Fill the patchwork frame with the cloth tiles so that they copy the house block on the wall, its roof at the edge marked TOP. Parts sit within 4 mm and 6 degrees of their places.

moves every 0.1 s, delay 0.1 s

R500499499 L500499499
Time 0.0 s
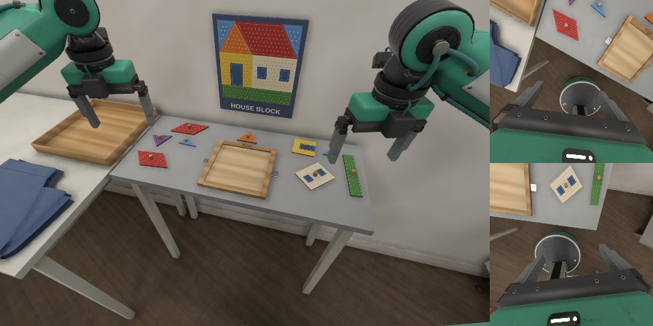C546 R559580330500600500600500506110e639565305 L436576353500600501600499507110e369561301

B505503500
B516510500
B527518500
B534522500
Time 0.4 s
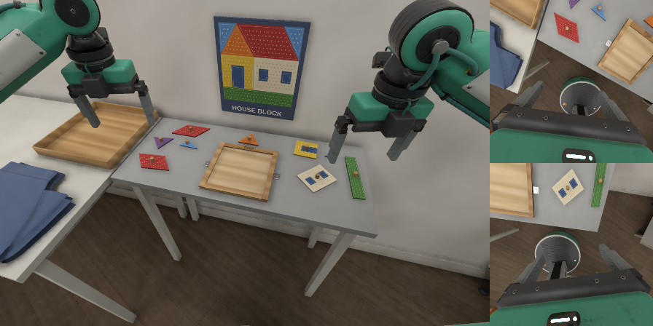C546 R559579331500600501600500506110e639565305 L436576354500600501600500507110e369561301

B533521500
B524515500
hold
hold
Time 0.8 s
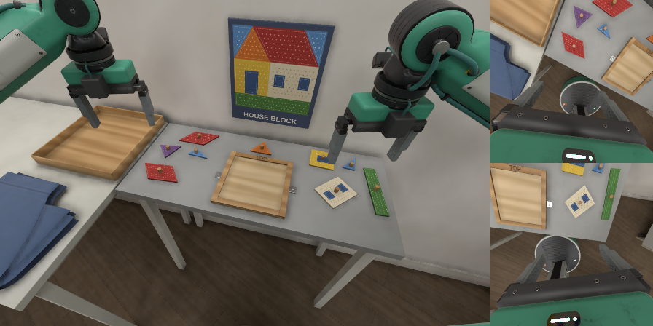C547 R560579329501600500600499506110e641565303 L437577352501600500600499507110e370561299

hold
hold
hold
hold
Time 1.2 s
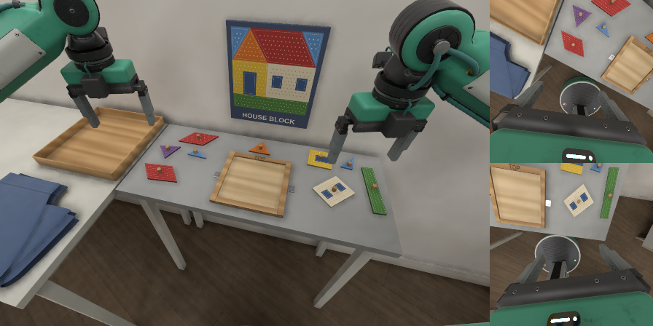C546 R559580330500600500600500506110e639565305 L436577353501600500600499507110e369561301

hold
hold
hold
hold
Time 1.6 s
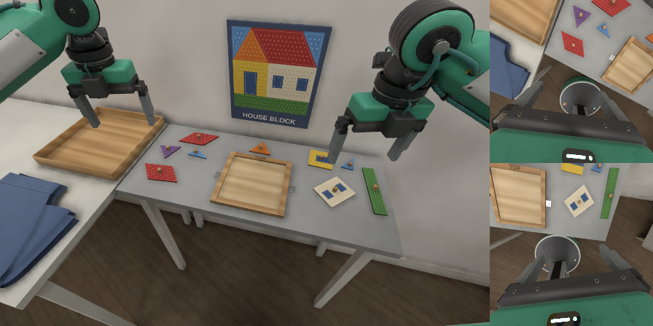C546 R559579330500600500600500506110e639565305 L436576353500600501600499507110e369561301

R500499501
R502499503500500500460e502495498
R506500508500500500460e506490494
R510500515500500500460e508486492
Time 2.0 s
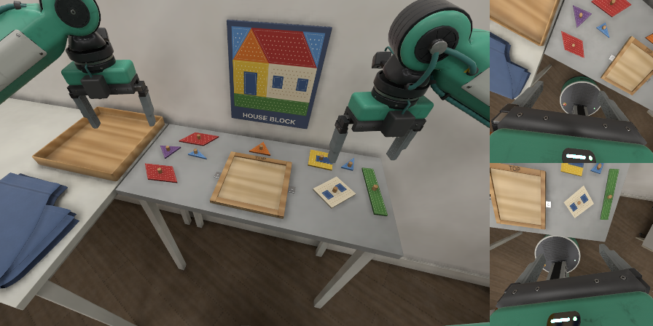C546 R560580332500600500600500506098e640564305 L436577353501600501600499507110e369561301

R513503523500499500460e507487491 Le501499501
R516507529501499500466e508487490
R519516531e508487489
R520523532500499500500e507493491
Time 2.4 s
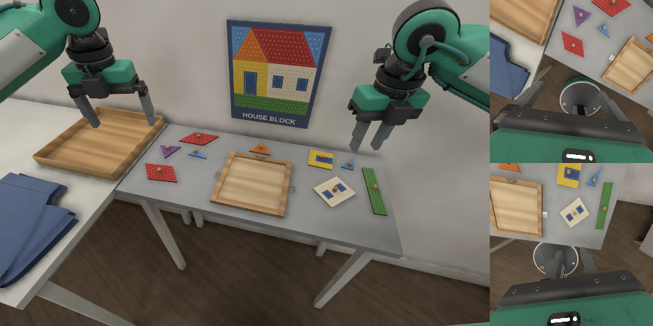C546 R568584345500600500600500507036e644556299 L436576353501600501600499507110e369561301

R519529532e504505496
R519532533e501512500
R519534533501499500500e499513502
R519535533e498512503
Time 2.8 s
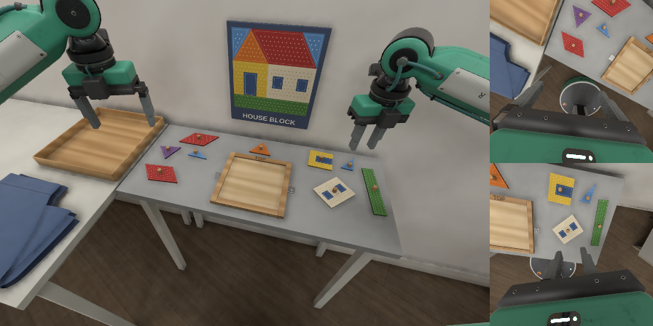C546 R576598359500600499600500509036e645560298 L436577353500600501600499507110e369561301

R519534533
R519534533501499500500
R517534531
R516534528
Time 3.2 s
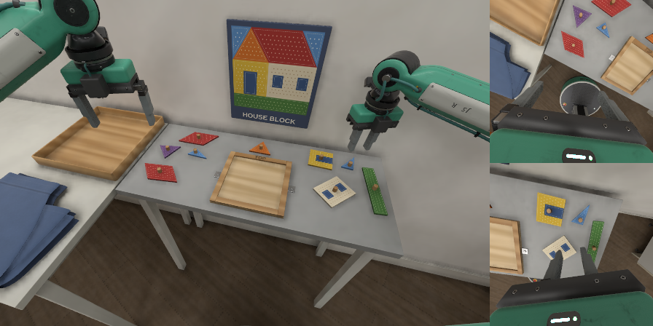C546 R585613374500600499600500510036e643565301 L436576353500600501600499507110e369561301

R512533522
R508532515
R504527508
R501520503
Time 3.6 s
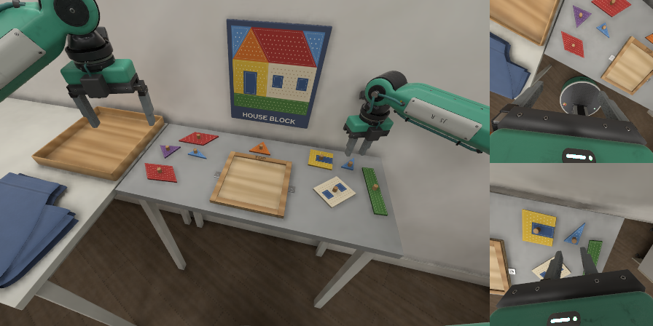C546 R589627381500600499600500510036e641570303 L436576353500600501600499507110e369561301

R499511500
R499504499
hold
hold
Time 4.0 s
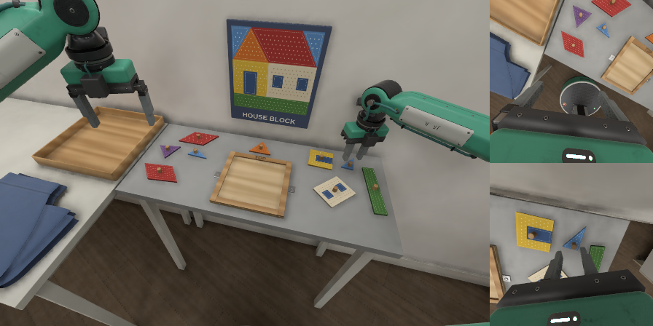C546 R589631382500600500599500510036e640571303 L436576353500600501600499507110e369561301

hold
hold
hold
R499498498
hold
hold
R500499499
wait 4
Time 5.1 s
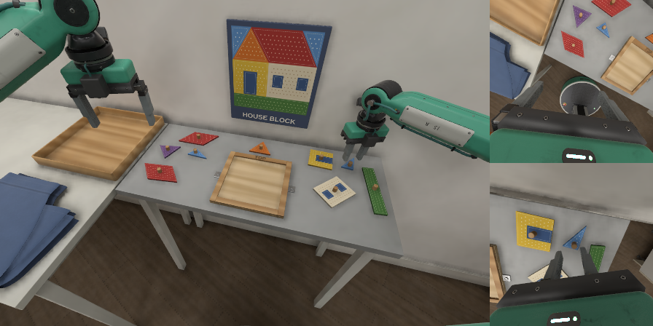C546 R589630381500600500599500510036e641571303 L436576353500600501600499507110e369561301

hold
R503502501
R506506503
R504513502500499501500
R501518500
R500514499501500500500
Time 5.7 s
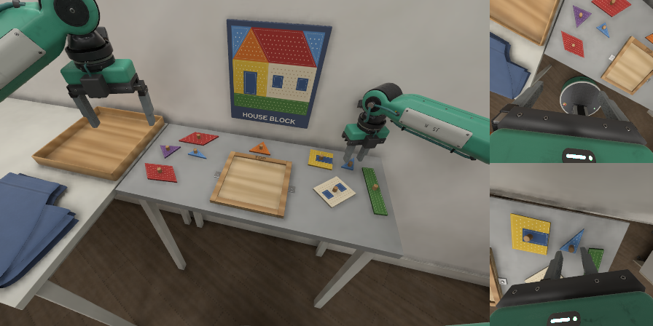C546 R591635382499600500599501511036e640573303 L436576353500600501600499507110e369561301

R500508499
R500503499
hold
hold
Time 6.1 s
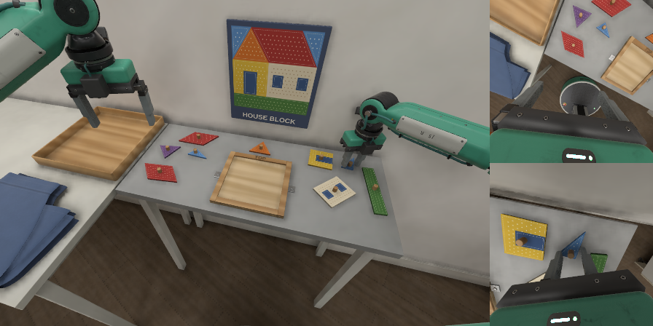C546 R591639382500600500599500511036e640574303 L436576353500600501600499507110e369561301

R499498500500500500464
hold
R500499499
hold
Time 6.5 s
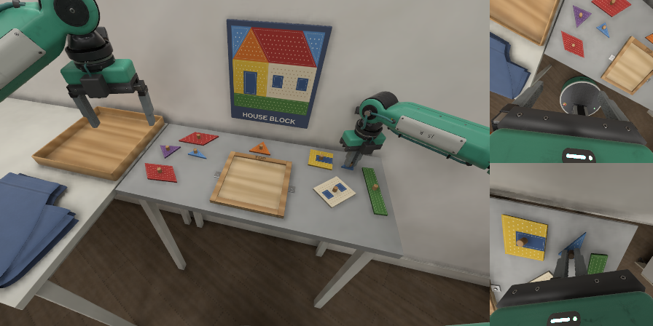C546 R591639382500600500599500511012e640574303 L436576353500600501600499507110e369561301

R500499499
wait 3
R500494499
R499488499
R497479499500503500500
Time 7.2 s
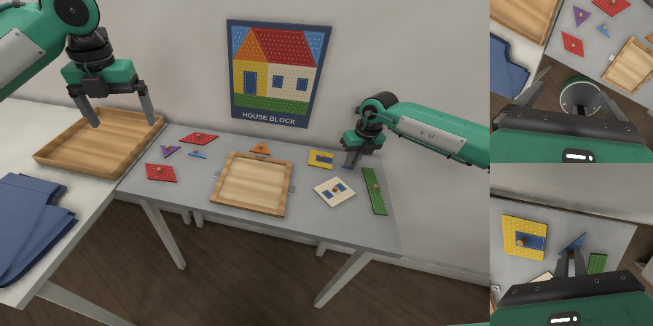C546 R591637382500600500599500511012e640573303 L436576353500600501600499507110e369561301

R493473500500507500500
R483479500500516500500
R472488501499525500500e487496515
R465495501499531500500
